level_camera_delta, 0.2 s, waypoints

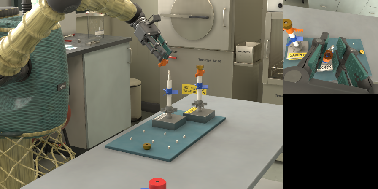R 80 335 1809, 53 61 -58, -74 0 -68, 19. Camera 627, 0 27 96, 100 1 0

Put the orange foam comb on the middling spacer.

R500498499500501500481
